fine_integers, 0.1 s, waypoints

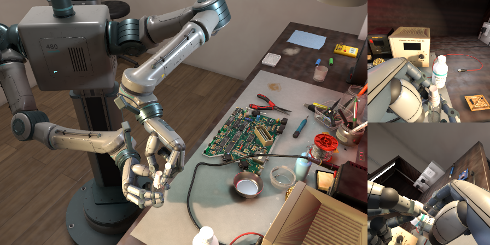R 606 289 107, 49 87 4, 87 -49 -1, 16, tips 16 34 121, 23 65 122, 5 64 122, -8 29 65, -17 31 56. L 597 288 145, 60 -24 -76, -40 -92 -2, 6, tips 4 -37 118, 25 -59 122, 4 -56 121, -8 -29 64, -17 -31 56. Camera 1054 306 694, -76 6 -65, 7 100 0
60612,28898,10660,-15415,-8941,-15978,1563,1646,3360,12051,2340,6474,12168,548,6373,12191,-784,2877,6468,-1659,3131,5646,59693,28828,14508,27820,-5852,10218,560,385,-3669,11807,2481,-5852,12209,415,-5605,12061,-776,-2884,6423,-1707,-3117,5642

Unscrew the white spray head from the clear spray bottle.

60457,28932,10828,-15379,-8972,-15966,81,1994,5560,11154,2187,5083,11791,494,4991,11608,-805,2878,6310,-1662,3086,5776,59855,28923,14266,27858,-5833,10329,50,440,-3637,11809,2327,-6191,12296,195,-5652,12035,-776,-2884,6523,-1630,-3064,5852
